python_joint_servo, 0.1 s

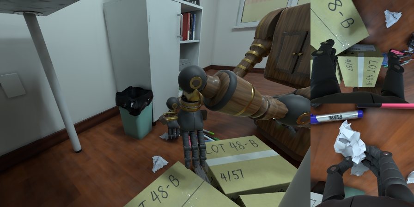R joints 36 -6 46 -5 -82 -81, 636 -172 19, 0 0 -100, 9 100 0, 17, tips 0 -23 146, 23 7 147, 0 13 147, -23 8 147. L joints 43 -7 72 -6 -115 93, 659 173 248, 0 0 -100, 0 -100 0, 126, tips 0 76 145, 23 -74 147, 0 -74 147, -23 -74 147. Torso joints 88. Camera 791 537 585, -7 -91 -41, -99 10 -5
right.servo_j([0.624, -0.105, 0.806, -0.085, -1.434, -1.412])
right.gripper.move(0.017)
right.move_thumb(0.000, -0.023, 0.146)
right.move_index(0.023, 0.007, 0.147)
right.move_middle(0.000, 0.013, 0.147)
right.move_ring(-0.023, 0.008, 0.147)
left.servo_j([0.759, -0.130, 1.251, -0.104, -2.010, 1.617])
left.gripper.move(0.126)
left.move_thumb(0.000, 0.076, 0.145)
left.move_index(0.023, -0.074, 0.147)
left.move_middle(0.000, -0.074, 0.147)
left.move_ring(-0.023, -0.074, 0.147)
torso.move(0.088)

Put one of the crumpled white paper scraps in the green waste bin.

right.servo_j([0.624, -0.105, 0.803, -0.084, -1.432, -1.412])
right.gripper.move(0.000)
right.move_thumb(0.000, -0.016, 0.145)
right.move_index(0.023, 0.001, 0.146)
right.move_middle(0.000, 0.007, 0.146)
right.move_ring(-0.023, 0.002, 0.146)
left.servo_j([0.759, -0.130, 1.250, -0.104, -2.009, 1.617])
